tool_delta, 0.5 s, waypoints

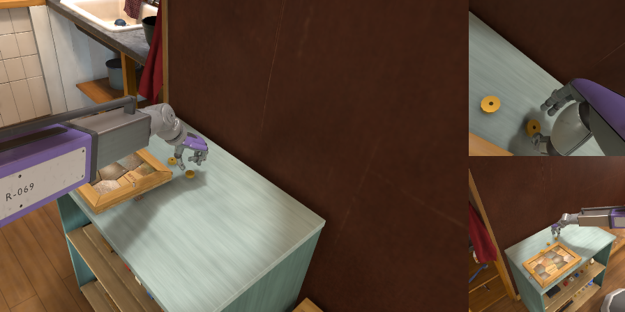R -69 667 868, 0 100 0, 77 0 64, 37, tips 15 22 122, 24 73 123, 6 74 123, -8 31 78, -18 32 70. Base. Camera 719, 6 58 81, 100 -10 0

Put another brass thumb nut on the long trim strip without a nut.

R500500535500500500499t500500500i500500500r500499499l500500500 B500500500
